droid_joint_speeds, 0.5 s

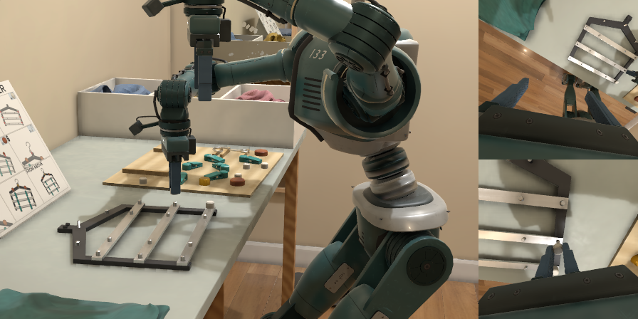R joints 77 27 -85 106 79 -93 73, 408 -61 61, 0 0 -100, 11 -99 0, 18. L joints 145 63 -115 104 -61 109 -140, 371 330 346, 0 0 -100, 0 -100 0, 110. Torso joints 347. Base. Camera 451 1630 556, -11 -96 -25, -99 11 2

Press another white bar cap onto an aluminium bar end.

[-0.02, 0.01, -0.08, -0.02, -0.04, 0.09, -0.01, 0.91, 0.00, 0.00, 0.00, -0.01, 0.00, 0.00, 0.00, 0.00, -0.002, 0.000, 0.000, 0.000]
